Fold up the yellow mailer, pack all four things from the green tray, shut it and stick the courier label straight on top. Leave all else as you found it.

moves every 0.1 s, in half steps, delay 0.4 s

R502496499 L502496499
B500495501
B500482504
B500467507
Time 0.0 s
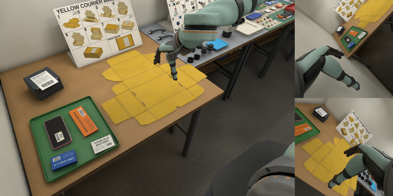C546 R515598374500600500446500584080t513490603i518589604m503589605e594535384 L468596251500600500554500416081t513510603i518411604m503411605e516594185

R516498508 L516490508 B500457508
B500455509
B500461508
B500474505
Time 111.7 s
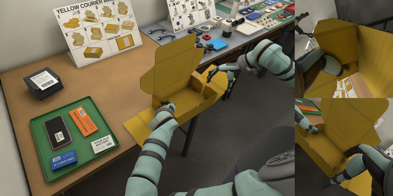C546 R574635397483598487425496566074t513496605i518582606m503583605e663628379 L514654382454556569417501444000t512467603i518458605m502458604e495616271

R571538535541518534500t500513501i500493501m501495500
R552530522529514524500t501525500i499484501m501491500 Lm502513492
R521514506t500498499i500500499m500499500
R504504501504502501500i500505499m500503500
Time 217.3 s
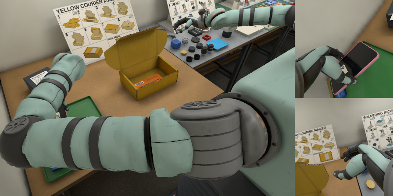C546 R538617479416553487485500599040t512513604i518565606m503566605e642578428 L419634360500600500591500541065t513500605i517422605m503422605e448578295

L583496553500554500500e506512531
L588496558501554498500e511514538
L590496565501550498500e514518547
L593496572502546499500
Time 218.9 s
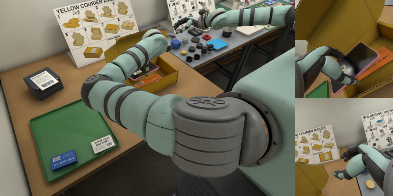C546 R538617479416553487485500599040t512513604i518565606m503566605e642578428 L494634420500600499564499424065t513500605i518423605m503422605e470590338

L496566499
L499552498
L499532498
L499512496
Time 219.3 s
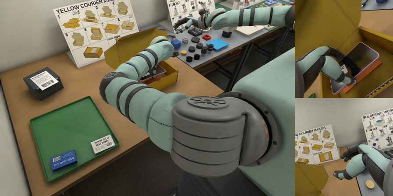C546 R538617479416553487485500599040t512513604i518565606m503566605e642578428 L503647430500600499555500417065t513500605i518423605m503422605e479593345

hold
hold
L499498498
hold
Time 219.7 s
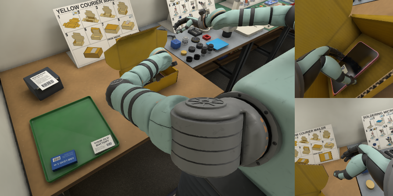C546 R538617479416553487485500599040t512513604i518565606m503566605e642578428 L503657431500600500556500417065t513500605i518423605m503422605e483599345

Lt500491501i500505501m500503500
Lt500499500i500499500m500499500
Lt500501500
Lt500501500i500499500m500498500
Lt500502500i500498500m500498500
Lt500502500i500497500m500497500
Lt500502500
Lt500501500m500498500
L501482496i500499500
L499458496
L498432493e481468503
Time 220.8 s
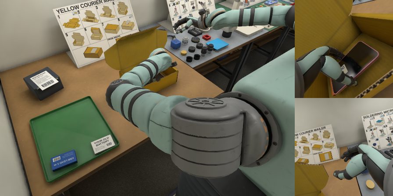C546 R538617479416553487485500599040t512513604i518565606m503566605e642578428 L502658431500600500556500417072t513504604i518419605m503419605e483599344

L495410488e473456501
L478408474500506500500t500501500i500499500m500498500
L454426455498516499500
L431450438498526499500t500503500i500497500m500497500
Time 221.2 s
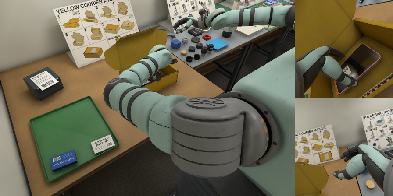C546 R538617479416553487485500599040t512513604i518565606m503566605e642578428 L502652430500600500556500417074t513504604i518417605m503418605e481598344

L415476430498532499500
L408490426498536499500t500503500i500497500m500496500
L408494424500538500500m500497500
L408494424501538498500t500503499i500497499m500496500
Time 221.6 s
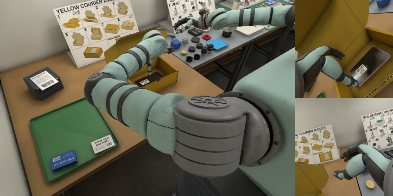C546 R538617479416553487485500599040t512513604i518565606m503566605e642578428 L496635424500600500549500413077t513505604i518416605m503416605e471589339

L408494424499538498500
L428494442500528500500
L464496472500512500500
hold
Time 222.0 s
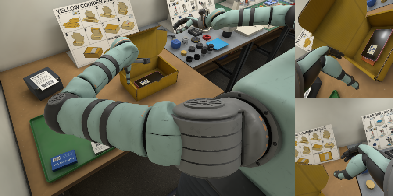C546 R538617479416553487485500599040t512513604i518565606m503566605e642578428 L476633408500600500523500403081t513509604i518414605m503412605e455586318

hold
hold
hold
B499499501
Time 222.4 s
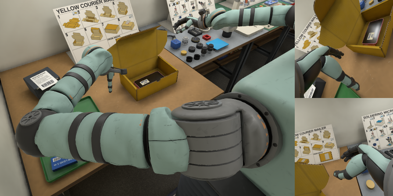C546 R538617479416553487485500599040t512513604i518565606m503566605e642578428 L464632398500600500507500400081t512511603i518411604m503410605e450582303

B495492505
B487481511
B480472516
B480471516
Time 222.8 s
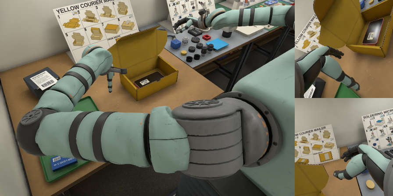C546 R538617479416553487485500599040t512513604i518565606m503566605e642578428 L464632398500600500507500400081t512511603i518411604m503410605e450582303

B485479512
hold
hold
hold
